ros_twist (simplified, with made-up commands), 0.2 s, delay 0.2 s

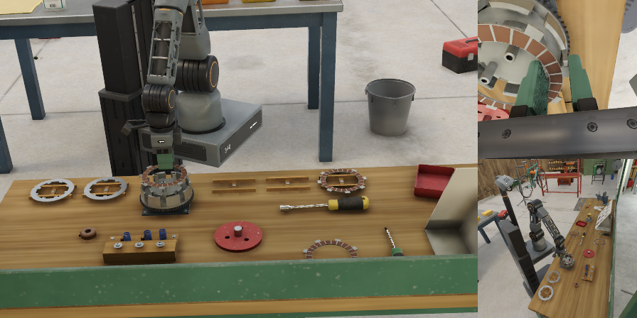R 120 -279 896, 0 0 -100, -47 88 0, 25. Base. Camera 1025 -1490 1740, -43 76 -49, 88 47 -4

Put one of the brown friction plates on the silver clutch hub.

twist: {linear: {x: 0.000, y: -0.003, z: -0.035}, angular: {x: 0.00, y: 0.00, z: 0.00}}
gripper: {position: 0.000}
cmd_vel: {linear: {x: 0.000, y: 0.000}, angular: {z: 0.00}}
